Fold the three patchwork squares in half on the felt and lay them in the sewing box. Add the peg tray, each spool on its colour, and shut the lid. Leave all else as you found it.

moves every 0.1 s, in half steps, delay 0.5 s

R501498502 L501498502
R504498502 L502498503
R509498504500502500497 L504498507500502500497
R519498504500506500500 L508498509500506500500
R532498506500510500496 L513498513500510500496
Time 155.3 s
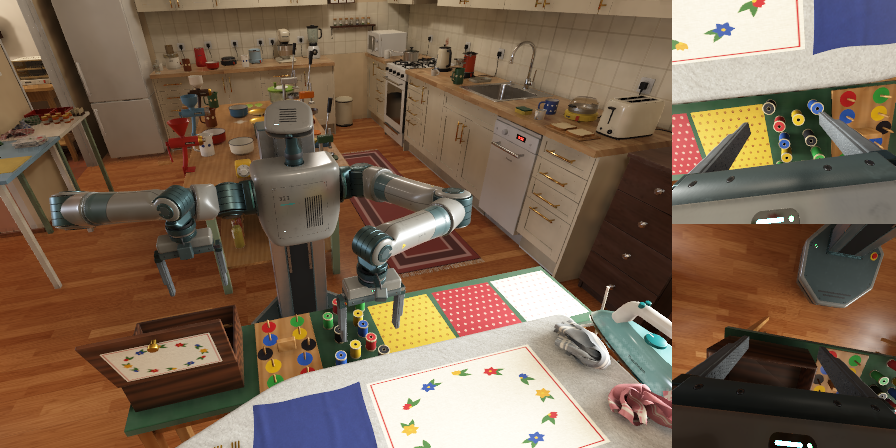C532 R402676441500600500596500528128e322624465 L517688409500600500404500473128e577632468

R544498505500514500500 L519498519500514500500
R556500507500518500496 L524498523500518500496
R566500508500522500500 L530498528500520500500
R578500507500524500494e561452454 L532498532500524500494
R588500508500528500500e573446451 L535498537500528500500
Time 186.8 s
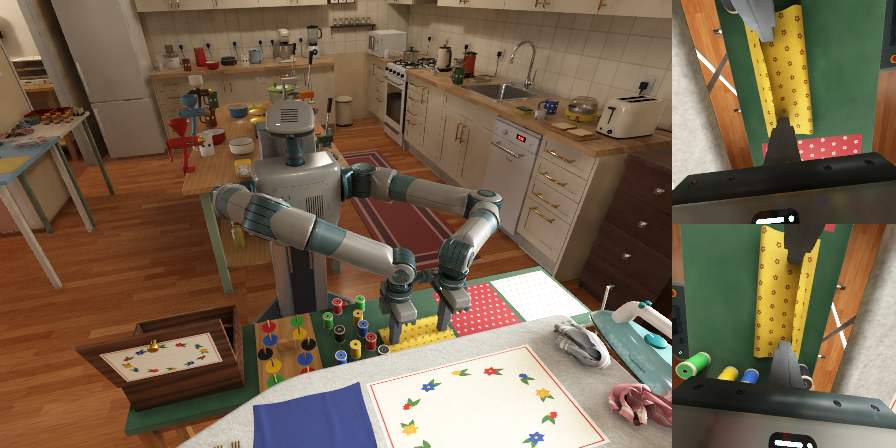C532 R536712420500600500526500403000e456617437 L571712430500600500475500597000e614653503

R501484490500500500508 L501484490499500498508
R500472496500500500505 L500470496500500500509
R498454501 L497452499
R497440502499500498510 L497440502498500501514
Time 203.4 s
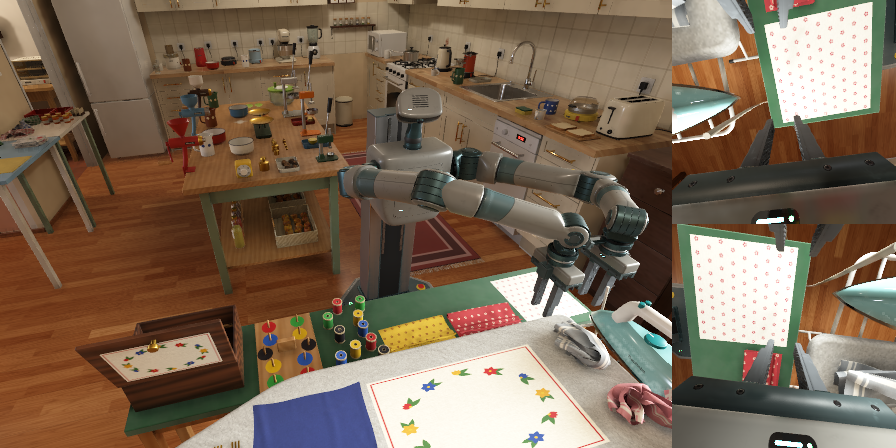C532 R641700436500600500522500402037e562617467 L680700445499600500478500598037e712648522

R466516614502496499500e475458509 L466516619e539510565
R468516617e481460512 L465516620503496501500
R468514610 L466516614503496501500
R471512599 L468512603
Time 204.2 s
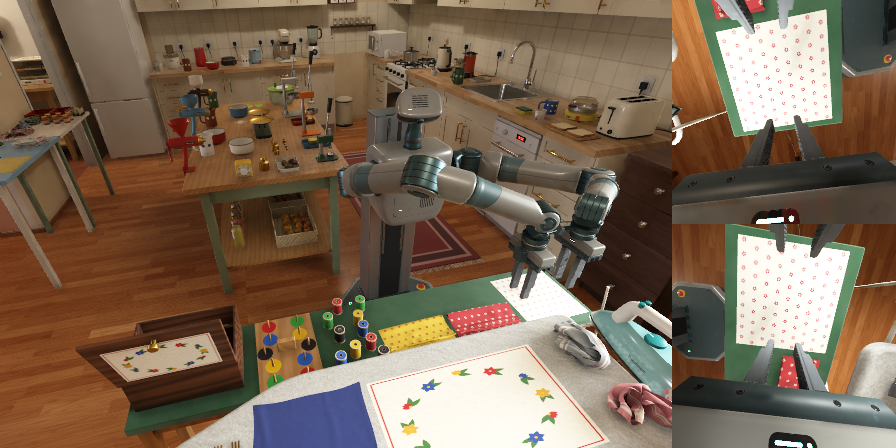C532 R635704460501600500524500403037e554606468 L673703469500600499477501597037e722651538

hold
hold
L498496501500498500500
hold
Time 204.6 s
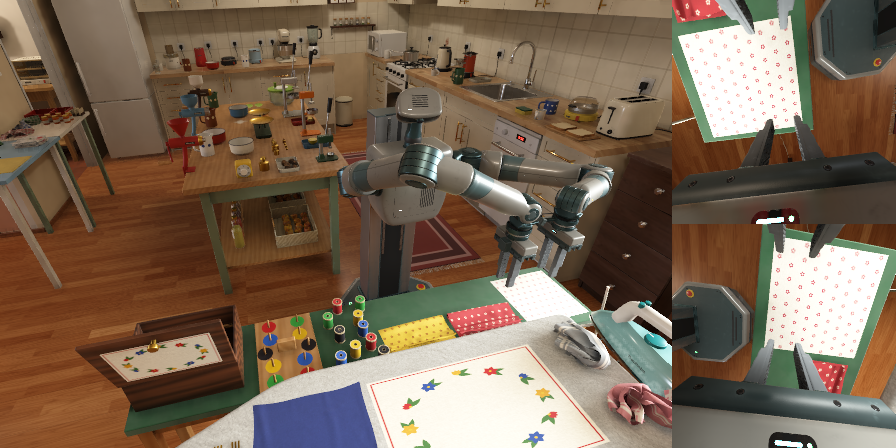C532 R631706473501600499525499403037e553601470 L669705484500600499475501597037e726652545

hold
hold
R499508503 L498506501
R499518503 L499516503
R500526504 L499526506
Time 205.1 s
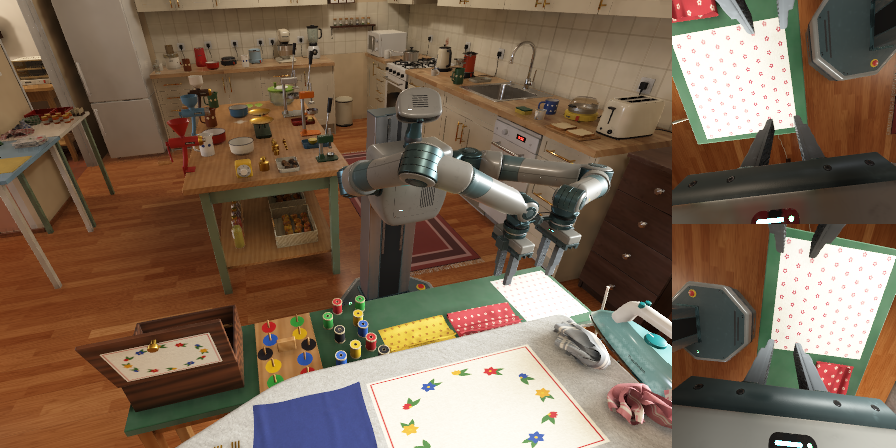C532 R630706475501600500525500403037e553601470 L669706485499600500475500597037e726652546

R500530504 L500532504
R499528503 L498528504
R497524502 L497522502
R497516502 L498516501
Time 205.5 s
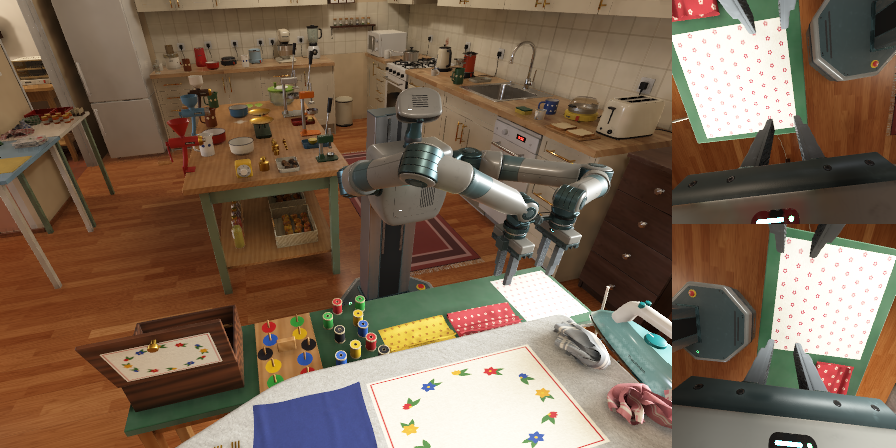C532 R630706475501600500525500403037e553601470 L669706485499600500474500597037e727652546

R498510501 L498512501
L498506501
R500502500500500500495 L498502501500500500495
hold
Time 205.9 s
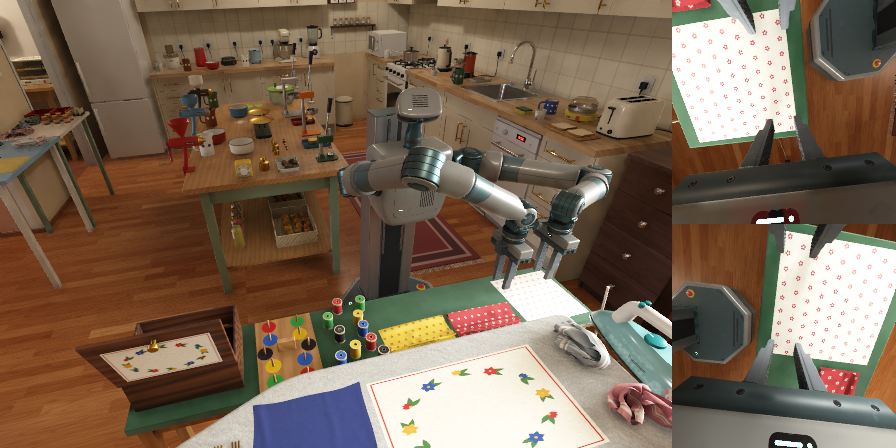C532 R631711476500600500525500403037e554603470 L669711486499600500474500597037e727655547

R499502498500500500494 L499502498500500500495
hold
R498502497500500500496 L499502498500500500496
R500502496 L498502497
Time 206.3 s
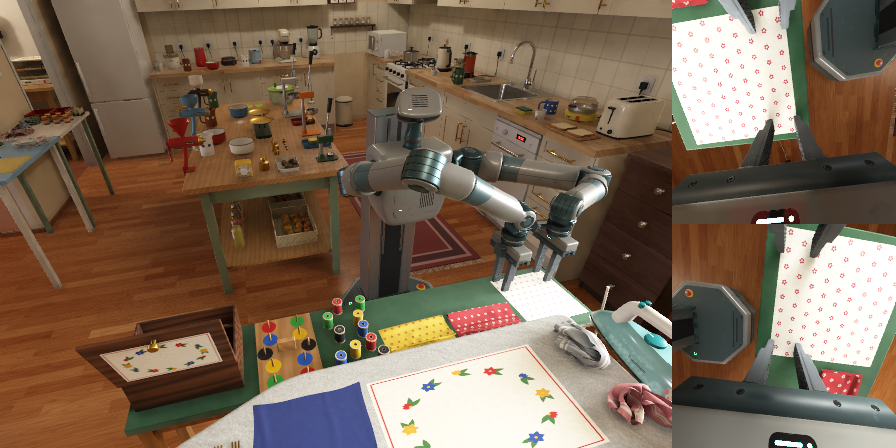C532 R630713476500600500525500403037e555605469 L669713486499600500474500597035e727656547

R500502496500500500495 L498502497500500500495
hold
R499502498500500500496 L499502498500500500495
R498502497 L500502496
